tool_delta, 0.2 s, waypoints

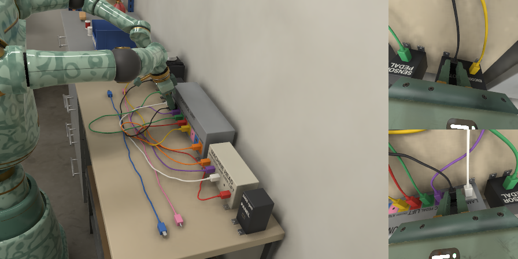R -6 652 1155, 35 93 13, -36 1 93, 16. L -88 652 1375, 31 94 12, -36 0 93, 16. Base. Camera 705, 7 54 84, 99 -12 0

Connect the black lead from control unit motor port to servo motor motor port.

R501500499500500500484 L501500499500499500484 B500500500
